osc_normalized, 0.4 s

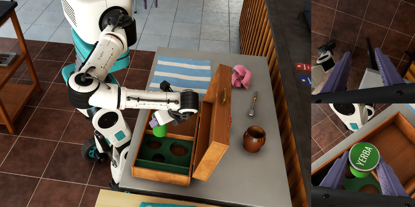R 83 -448 137, -3 57 -82, 100 6 0, 54. L 449 299 179, 0 0 -100, 98 -20 0, 50. Base. Camera -312 -1118 973, 35 63 -69, 87 -49 0

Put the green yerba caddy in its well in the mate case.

[-0.148, -0.030, -0.191, 0.132, 0.016, 0.073, 0.31, 0.000, 0.000, 0.000, 0.000, 0.000, 0.000, 0.22, 0.000, 0.000, 0.000]
